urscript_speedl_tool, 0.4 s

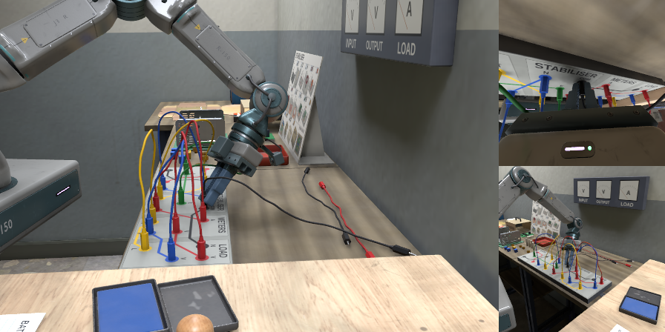R -83 309 908, -54 76 -37, 55 -1 -83, 10. Base. Camera 354, 0 26 96, 100 1 0

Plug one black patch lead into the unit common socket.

speedl(in_tool([-0.019, 0.000, -0.029, 0.01, 0.00, 0.00]), a=5)
rq_move(201)
set_base([0.000, 0.000, 0.000])
